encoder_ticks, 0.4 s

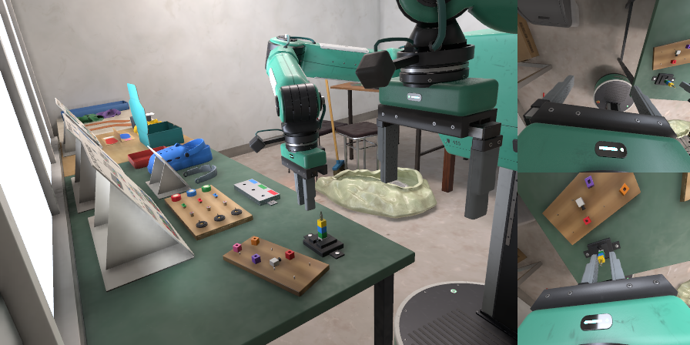R joints 105 25 -107 97 -77 78 -109, 585 -69 113, 0 0 -100, -4 -100 0, 22. L joints 108 45 -90 93 103 -102 49, 609 258 264, 0 0 -100, 0 -100 0, 110. Torso joints 522. Camera 921 532 443, -34 -87 -35, -91 40 -11
3242,2333,836,3148,1167,2940,802,22,3278,2558,1022,3100,3225,890,2607,110,522

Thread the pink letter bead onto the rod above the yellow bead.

3220,2311,801,2971,1187,2932,1059,22,3278,2558,1021,3101,3225,890,2607,110,522
